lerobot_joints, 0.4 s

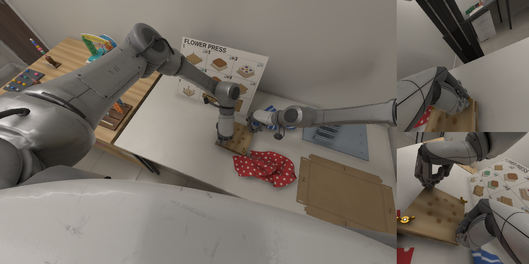R joints 68 55 -116 91 -57 1 136, 544 -173 51, 0 1 -100, 54 84 0, 1, tips 17 39 134, 24 50 133, 4 63 136, -11 46 60. L joints 78 16 -118 66 -40 61 50, 458 -25 53, 1 0 -100, 98 21 1, 0, tips 18 -46 134, 25 -57 136, 6 -52 132, -11 -46 60. Torso joints 856. Base. Camera 119 9 736, 46 9 -88, 19 -98 0
{"right_j1.pos": 68.4, "right_j2.pos": 54.8, "right_j3.pos": -116.1, "right_j4.pos": 91.1, "right_j5.pos": -57.1, "right_j6.pos": 0.6, "right_j7.pos": 135.9, "right_grip.pos": 1, "right_thumb_x.pos": 16.6, "right_thumb_y.pos": 39.1, "right_thumb_z.pos": 134.4, "right_index_x.pos": 24.4, "right_index_y.pos": 50.3, "right_index_z.pos": 132.9, "right_middle_x.pos": 4.3, "right_middle_y.pos": 62.9, "right_middle_z.pos": 135.7, "right_ring_x.pos": -11.3, "right_ring_y.pos": 46.3, "right_ring_z.pos": 60.4, "left_j1.pos": 78.5, "left_j2.pos": 16.2, "left_j3.pos": -118.2, "left_j4.pos": 65.7, "left_j5.pos": -40.1, "left_j6.pos": 61.3, "left_j7.pos": 50.3, "left_grip.pos": 0, "left_thumb_x.pos": 17.8, "left_thumb_y.pos": -45.6, "left_thumb_z.pos": 133.8, "left_index_x.pos": 25.1, "left_index_y.pos": -57.3, "left_index_z.pos": 135.6, "left_middle_x.pos": 6.0, "left_middle_y.pos": -51.6, "left_middle_z.pos": 132.4, "left_ring_x.pos": -10.8, "left_ring_y.pos": -46.2, "left_ring_z.pos": 60.4, "t1.pos": 855.9, "forward.pos": 0.0, "left.pos": 0.0, "turn_left.pos": 0.0}

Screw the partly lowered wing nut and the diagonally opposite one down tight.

{"right_j1.pos": 75.0, "right_j2.pos": 52.1, "right_j3.pos": -126.9, "right_j4.pos": 92.9, "right_j5.pos": -53.9, "right_j6.pos": -8.2, "right_j7.pos": 142.6, "right_grip.pos": 0, "right_thumb_x.pos": 19.6, "right_thumb_y.pos": 70.1, "right_thumb_z.pos": 120.4, "right_index_x.pos": 22.4, "right_index_y.pos": 45.3, "right_index_z.pos": 129.9, "right_middle_x.pos": 5.5, "right_middle_y.pos": 45.7, "right_middle_z.pos": 127.3, "right_ring_x.pos": -11.3, "right_ring_y.pos": 46.8, "right_ring_z.pos": 60.1, "left_j1.pos": 78.2, "left_j2.pos": 15.8, "left_j3.pos": -118.1, "left_j4.pos": 65.2, "left_j5.pos": -39.7, "left_j6.pos": 61.7, "left_j7.pos": 50.1, "left_grip.pos": 0, "left_thumb_x.pos": 21.0, "left_thumb_y.pos": -73.5, "left_thumb_z.pos": 120.0, "left_index_x.pos": 21.3, "left_index_y.pos": -41.2, "left_index_z.pos": 128.2, "left_middle_x.pos": 5.5, "left_middle_y.pos": -43.8, "left_middle_z.pos": 127.9, "left_ring_x.pos": -10.7, "left_ring_y.pos": -45.9, "left_ring_z.pos": 60.5, "t1.pos": 855.7, "forward.pos": -0.1, "left.pos": -0.1, "turn_left.pos": 0.0}
